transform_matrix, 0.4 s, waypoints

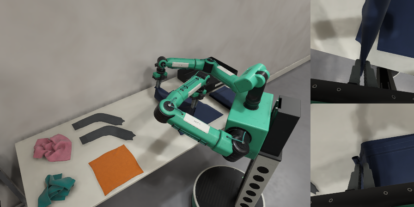R 748 -242 1001, 10 18 -98, -50 -84 -21, 6. L 382 -25 1092, 11 17 -98, -49 -85 -21, 9. Base. Camera 103 1031 2039, 36 -67 -65, -89 -45 -3
right matrix: 0.862 -0.497 0.102 0.748 -0.507 -0.843 0.178 -0.242 -0.003 -0.205 -0.979 1.001; gripper: 0.006
left matrix: 0.867 -0.486 0.112 0.382 -0.499 -0.849 0.174 -0.025 0.010 -0.207 -0.978 1.092; gripper: 0.009
base: 0.000 0.000 0.000

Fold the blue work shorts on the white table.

right matrix: 0.861 -0.497 0.105 0.765 -0.508 -0.843 0.178 -0.212 0.000 -0.206 -0.979 1.001; gripper: 0.007
left matrix: 0.867 -0.486 0.112 0.399 -0.498 -0.849 0.176 0.005 0.010 -0.209 -0.978 1.092; gripper: 0.005
base: -0.015 -0.026 0.000
